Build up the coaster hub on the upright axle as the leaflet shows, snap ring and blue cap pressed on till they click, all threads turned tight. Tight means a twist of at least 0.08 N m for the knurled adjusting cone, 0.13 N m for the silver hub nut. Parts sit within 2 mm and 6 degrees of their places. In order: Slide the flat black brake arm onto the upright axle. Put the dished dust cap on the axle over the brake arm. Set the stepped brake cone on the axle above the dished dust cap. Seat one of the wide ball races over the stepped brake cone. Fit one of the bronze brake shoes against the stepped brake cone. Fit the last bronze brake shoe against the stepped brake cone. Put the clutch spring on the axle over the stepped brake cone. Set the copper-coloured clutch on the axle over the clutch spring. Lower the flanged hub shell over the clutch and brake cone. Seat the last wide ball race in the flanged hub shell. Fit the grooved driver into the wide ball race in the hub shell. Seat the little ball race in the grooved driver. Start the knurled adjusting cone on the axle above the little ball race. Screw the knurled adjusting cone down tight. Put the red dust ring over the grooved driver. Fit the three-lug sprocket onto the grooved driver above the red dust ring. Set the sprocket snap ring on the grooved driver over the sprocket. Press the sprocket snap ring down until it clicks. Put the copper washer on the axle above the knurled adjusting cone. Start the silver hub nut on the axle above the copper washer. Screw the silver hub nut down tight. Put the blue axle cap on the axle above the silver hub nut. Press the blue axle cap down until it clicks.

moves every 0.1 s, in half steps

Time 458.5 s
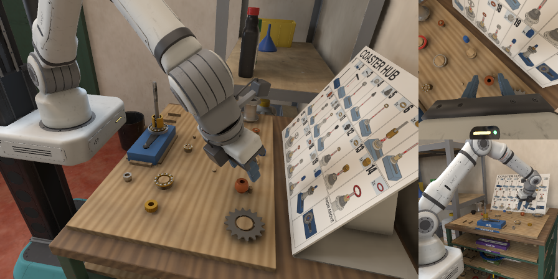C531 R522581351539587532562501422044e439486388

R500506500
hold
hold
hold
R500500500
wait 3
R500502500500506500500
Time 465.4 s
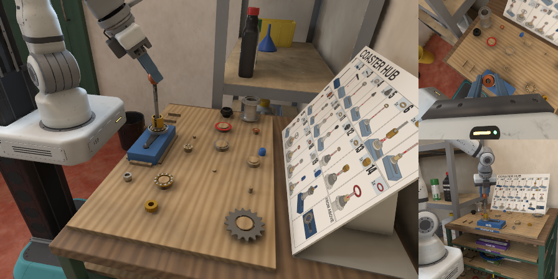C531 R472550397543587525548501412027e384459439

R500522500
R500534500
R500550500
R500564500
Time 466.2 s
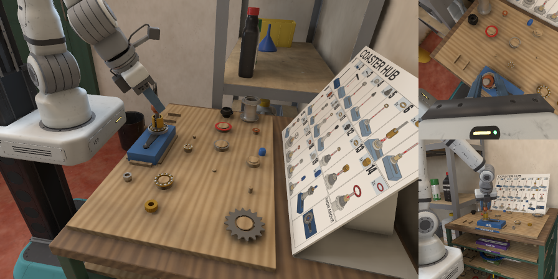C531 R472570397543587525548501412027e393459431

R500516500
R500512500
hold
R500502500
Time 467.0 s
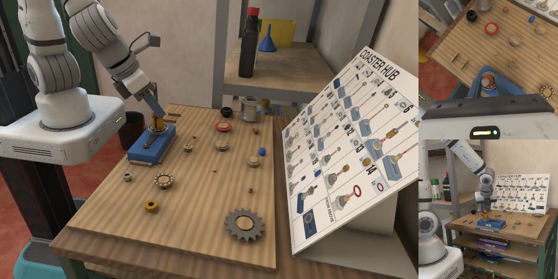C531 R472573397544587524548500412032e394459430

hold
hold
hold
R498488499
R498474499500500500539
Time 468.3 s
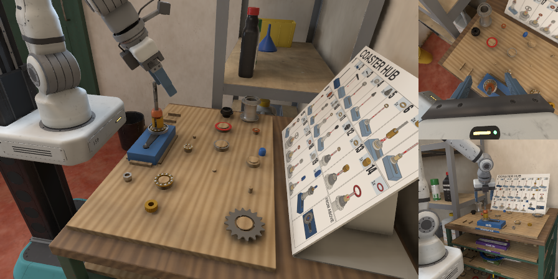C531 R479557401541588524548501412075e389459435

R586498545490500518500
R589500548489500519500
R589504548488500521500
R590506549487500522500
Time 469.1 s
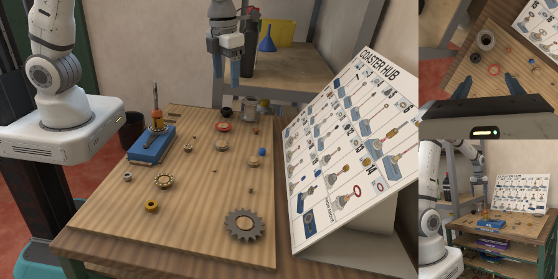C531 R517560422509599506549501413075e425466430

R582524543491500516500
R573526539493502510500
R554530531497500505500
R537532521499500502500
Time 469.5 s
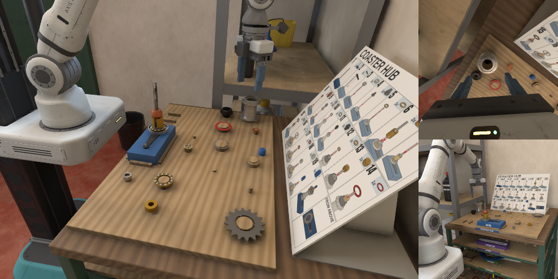C531 R533566431500600500548501413075e444476433

R518526510
R505518503
R500512500
R500506500
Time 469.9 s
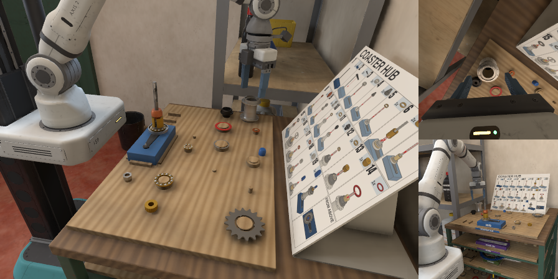C531 R535570432500600500548501412075e448478434

R500502500
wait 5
R500500500
hold
hold
R500512500
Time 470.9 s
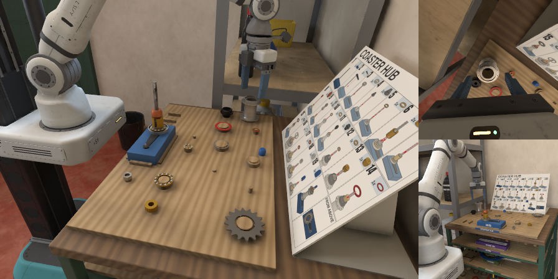C531 R535571432500600501548501412075e448478434

R500524500
R500534500
R499538502
R499530502
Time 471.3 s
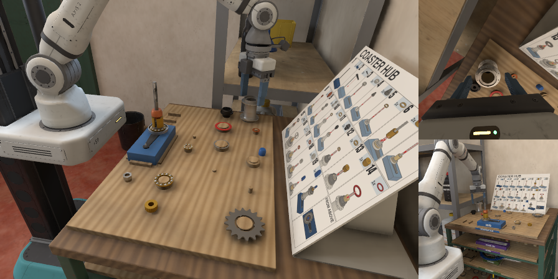C531 R535578432500600501548501412075e450480434

R502518501
R500508500
hold
hold
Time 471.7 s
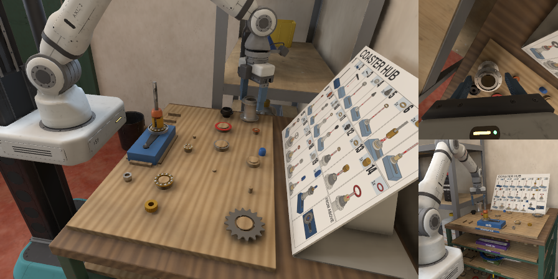C531 R535580433500600501548500412075e451480434

R500498500500498500477
hold
R500500500
hold
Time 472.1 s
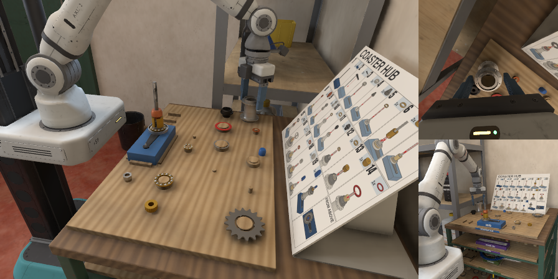C531 R535580433500600501549500413065e451480434

hold
hold
hold
R500500500500500500491
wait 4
R498490499
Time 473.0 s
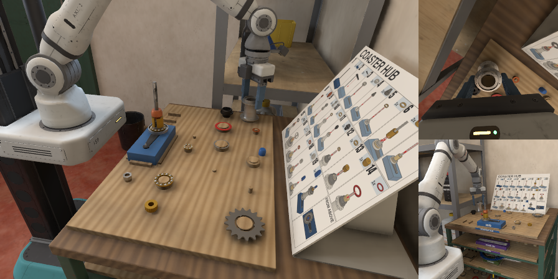C531 R535580433500600500549500413059e451481434

R498478499
R492460497
R482446490
R459432479
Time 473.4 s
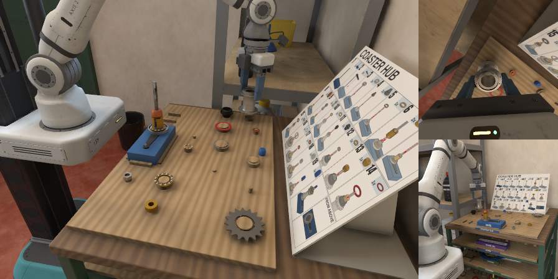C531 R532571431500600500549500413059e447478433

R438426466
R424428459
R419436455
R414442455
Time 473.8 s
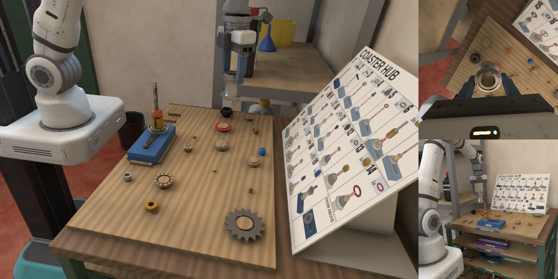C531 R516557422500600501549500413059e430468431

R413444454
R411446452
R411450452499502502500
R410452451
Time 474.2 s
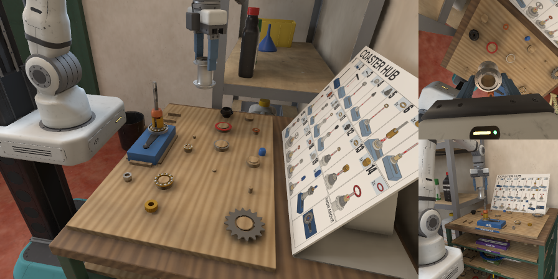C531 R497545412500600501548500412059e411462430

R408454450
R410458451
R411464452
R422474458
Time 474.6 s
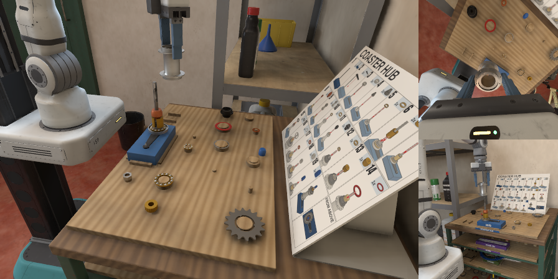C531 R478537401500600501548500412059e394459433

R436484465
R460502477
R479522488
R493546493
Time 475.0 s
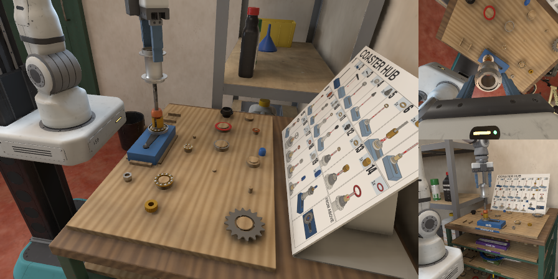C531 R470540397500600500548500412059e388459436

R498564496
R500564500
R500554500
R500536500
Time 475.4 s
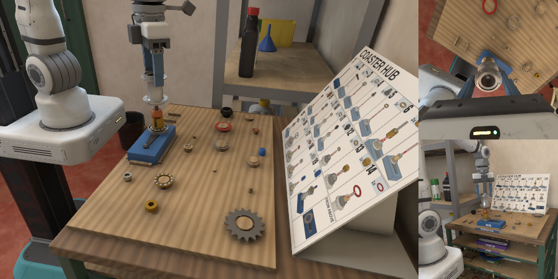C531 R470553396500600500548500412059e391459434

R500522500
R499512502
R500504500
R500500500
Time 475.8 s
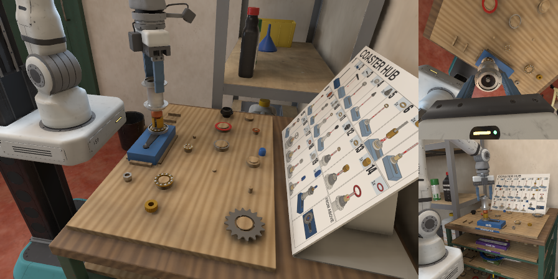C531 R470556396500600500548500412059e393459433

hold
R500498500
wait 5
R500500500
R499502502
R499506502
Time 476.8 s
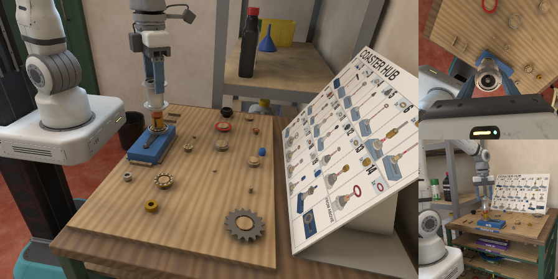C531 R470556397500600500548500412059e393459433

R500508500
R500508500
R498508499
R498508499
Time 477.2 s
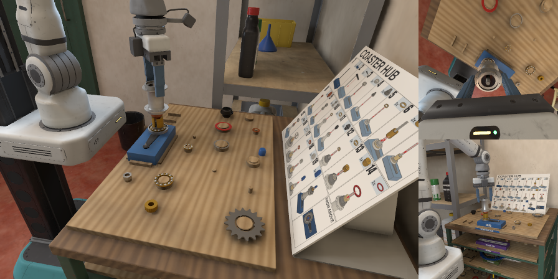C531 R470558396500600500548500412059e394459433

R500508500
R500508500
R500508500
R500508500
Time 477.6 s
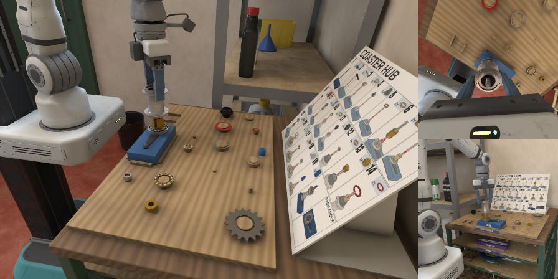C531 R470561396500600500548500412059e395459432

R500508500
R500510500
R500510500
R500508500
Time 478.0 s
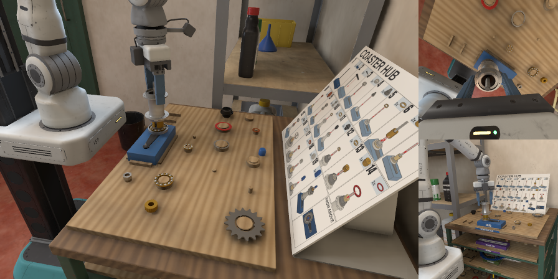C531 R470563396500600500548500412059e396459432

R499504502
hold
hold
hold
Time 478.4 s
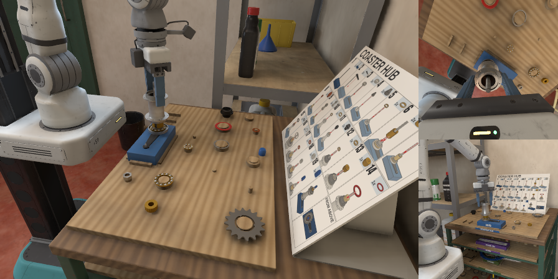C531 R470564397500600500548500412059e396459431

R500508500
R500518500
R500520500
R500518500
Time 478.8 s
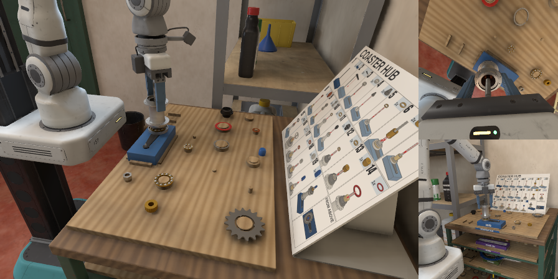C531 R470568397500600500548500412059e398459431

R500516500
R500512500
hold
R500500500
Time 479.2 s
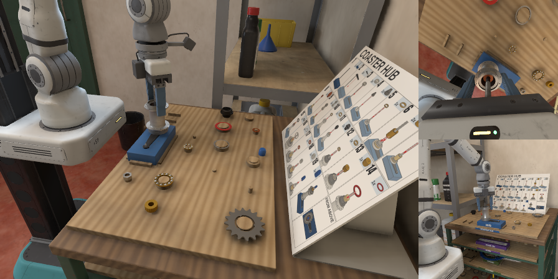C531 R470570397500600500548500412059e400460430

hold
hold
R498498499500498500510
R498498499500498500508
R500498500
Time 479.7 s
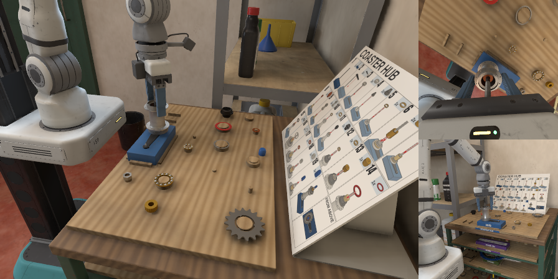C531 R470570396500600500549500413066e400460430

hold
R499498502
R499490502
R500476500
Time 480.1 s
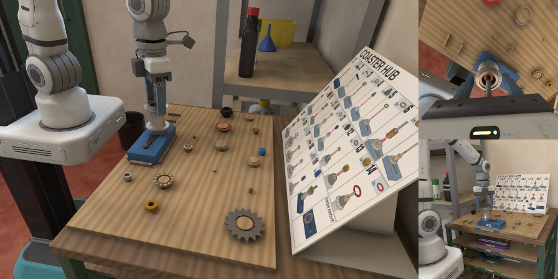C531 R470569397500600500549500413067e399460430

R500450500
R498430499
R500420493
R504424481500502500489
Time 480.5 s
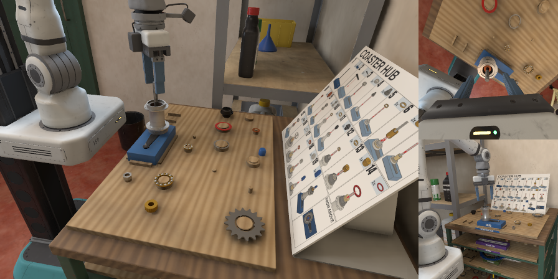C531 R470553395500600500549500413067e393459433

R509448460
R513480443
R517516427
R521542417
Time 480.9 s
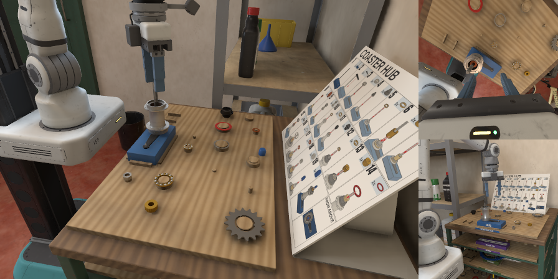C531 R473552382500600501548501412056e398459430

R520560416
R519568421500498500500
R518572425
R519576428
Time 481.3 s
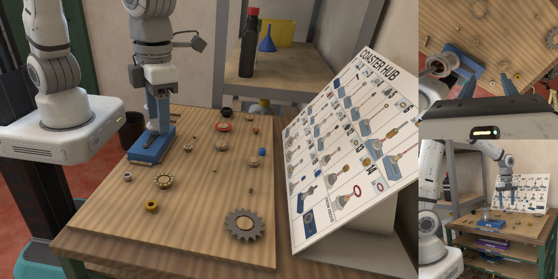C531 R478567365500600501549501413056e411463417

R516574435
R513566446
R510554458
R506542470
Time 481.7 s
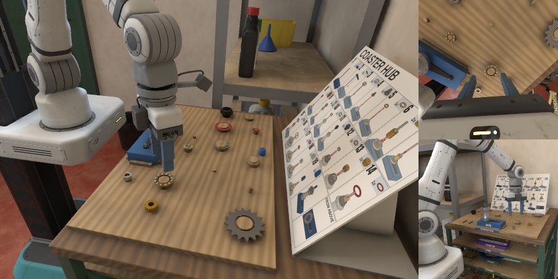C531 R480580354500600501549501413056e421469406

R503530485
R502518494
R501510498
R500506500
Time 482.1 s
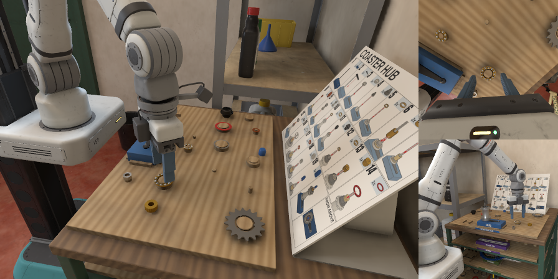C531 R481584353500600501549501413056e424471403

hold
hold
R500500500
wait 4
R500506500
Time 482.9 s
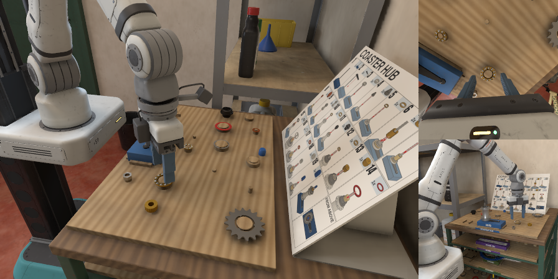C531 R481584353500600501549501413056e424471403

R498514499
R498520499
R499522502
R500518500
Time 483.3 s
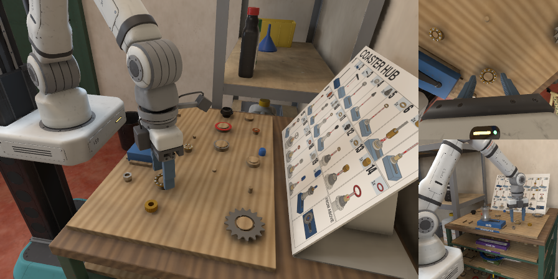C531 R480589353500600501549501413056e425472402

R500512500
R500506500
hold
hold
R500500500500500500478
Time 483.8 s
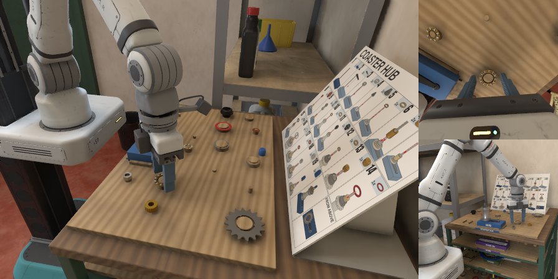C531 R481590353500600501549501413056e426473401

hold
hold
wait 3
R500498500500500500493
R500498500500500500504
